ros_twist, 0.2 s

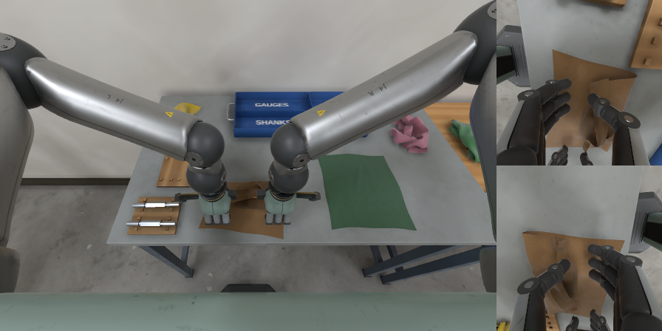R 385 -79 48, 13 0 -99, -99 -1 -13, 27, tips 0 -23 145, 23 22 146, 0 22 147, -23 22 146. L 384 81 46, 13 0 -99, 99 1 13, 25, tips 0 22 145, 23 -21 147, 0 -21 147, -23 -21 147. Base. Head 0 54. Camera 127 0 624, 58 0 -81, 0 -100 0

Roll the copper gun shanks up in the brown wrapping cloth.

right_twist: {linear: {x: 0.009, y: -0.032, z: 0.059}, angular: {x: -0.02, y: 0.09, z: 0.00}}
right_gripper: {position: 0.031}
right_thumb: {thumb_x: 0.000, thumb_y: -0.007, thumb_z: 0.000}
right_index: {index_x: 0.000, index_y: 0.007, index_z: 0.000}
right_middle: {middle_x: 0.000, middle_y: 0.007, middle_z: 0.000}
right_ring: {ring_x: 0.000, ring_y: 0.007, ring_z: 0.000}
left_twist: {linear: {x: 0.011, y: 0.023, z: 0.057}, angular: {x: -0.01, y: 0.10, z: 0.00}}
left_gripper: {position: 0.029}
left_thumb: {thumb_x: 0.000, thumb_y: 0.006, thumb_z: 0.000}
left_index: {index_x: 0.000, index_y: -0.007, index_z: 0.000}
left_middle: {middle_x: 0.000, middle_y: -0.007, middle_z: 0.000}
left_ring: {ring_x: 0.000, ring_y: -0.005, ring_z: 0.000}
cmd_vel: {linear: {x: 0.000, y: 0.000}, angular: {z: 0.00}}
head: {pan: 0.00, tilt: 0.00}
